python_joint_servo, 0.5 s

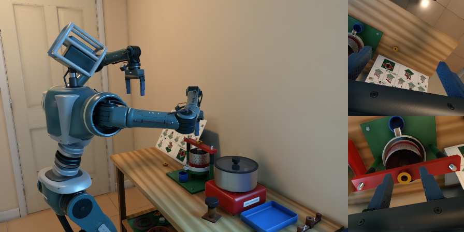R joints 80 47 -66 88 82 -105 53, 513 -281 259, 1 0 -100, 26 97 1, 45. L joints 129 12 -89 89 -52 99 -99, 352 -15 462, 0 0 -100, 0 100 0, 110. Torso joints 425. Base. Camera -492 -1146 640, 69 69 -22, 70 -71 -2
right.servo_j([1.388, 0.828, -1.152, 1.540, 1.426, -1.835, 0.927])
right.gripper.move(0.045)
left.servo_j([2.247, 0.209, -1.553, 1.561, -0.905, 1.722, -1.731])
left.gripper.move(0.110)
torso.move(0.425)
base.move(0.000, 0.000, 0.000)

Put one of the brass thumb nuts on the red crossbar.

right.servo_j([1.387, 0.830, -1.151, 1.542, 1.427, -1.835, 0.927])
left.servo_j([2.248, 0.208, -1.552, 1.561, -0.905, 1.722, -1.730])
base.move(-0.011, -0.020, 0.098)
